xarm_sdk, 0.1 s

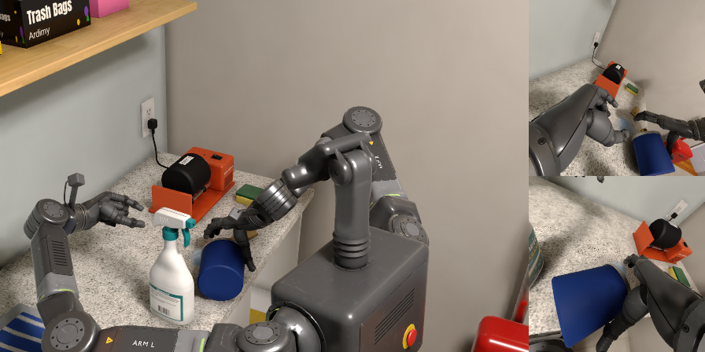R 411 -105 940, 3 15 -99, 98 -17 0, 96, tips 15 -36 106, 21 130 107, 4 130 108, -12 130 105, -30 124 85. L 562 35 1053, -58 -71 -41, -77 64 -1, 33, tips 15 -14 124, 15 -79 125, 7 -44 74, -10 -40 66, -21 -39 60. Base. Camera -387 833 1831, 53 -70 -48, -78 -62 5
right.set_servo_cartesian([410.6, -105.3, 939.7, -179.9, -8.8, 79.9])
right.set_gripper_position(850)
right.move_thumb(15.2, -36.5, 106.0)
right.move_index(21.2, 129.8, 106.8)
right.move_middle(3.9, 130.4, 108.4)
right.move_ring(-12.5, 130.5, 104.8)
right.move_little(-30.2, 123.6, 85.1)
left.set_servo_cartesian([561.6, 35.4, 1053.3, -179.2, -66.1, -130.2])
left.set_gripper_position(288)
left.move_thumb(14.7, -14.1, 124.3)
left.move_index(15.0, -79.4, 125.1)
left.move_middle(6.5, -43.9, 74.3)
left.move_ring(-9.7, -40.1, 66.1)
left.move_little(-21.5, -39.3, 59.5)
base.move(0.0, 0.0, 0.0)

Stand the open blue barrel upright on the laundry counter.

right.set_servo_cartesian([411.0, -92.7, 944.7, -180.0, -9.3, 90.0])
right.move_thumb(15.1, -36.0, 106.4)
right.move_index(21.3, 129.9, 106.6)
right.move_middle(3.9, 130.6, 108.4)
right.move_ring(-12.5, 130.7, 104.7)
right.move_little(-30.5, 125.3, 83.9)
left.set_servo_cartesian([561.6, 35.1, 1053.4, -179.2, -66.1, -130.2])
left.move_thumb(14.8, -13.9, 124.3)
left.move_index(14.4, -79.2, 124.9)
left.move_middle(6.5, -43.9, 74.2)
left.move_ring(-9.8, -40.4, 66.1)
left.move_little(-21.1, -39.5, 59.7)
base.move(0.1, 0.0, 0.0)
